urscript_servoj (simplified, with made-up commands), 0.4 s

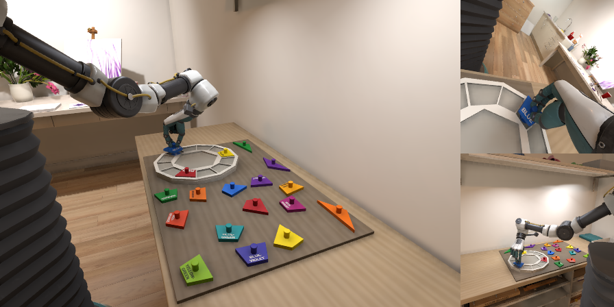R joints 46 12 50 53 -103 -98, 545 -209 63, 2 14 -99, -14 98 14, 4, tips 14 36 125, 24 58 126, 6 54 125, -10 40 64, -22 39 57. Torso joints 357. Base. Camera -221 -748 407, 85 35 -39, 37 -93 -3
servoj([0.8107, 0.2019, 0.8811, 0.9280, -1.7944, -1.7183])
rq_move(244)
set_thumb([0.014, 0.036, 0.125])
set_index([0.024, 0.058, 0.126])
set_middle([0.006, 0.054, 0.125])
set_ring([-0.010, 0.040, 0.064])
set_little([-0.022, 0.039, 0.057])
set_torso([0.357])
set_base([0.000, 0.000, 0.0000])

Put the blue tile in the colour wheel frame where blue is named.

servoj([0.7979, 0.2086, 0.8841, 0.9395, -1.7626, -1.7144])
rq_move(255)
set_thumb([0.015, 0.040, 0.123])
set_index([0.023, 0.053, 0.124])
set_little([-0.021, 0.039, 0.057])
set_base([0.000, 0.000, 0.0002])
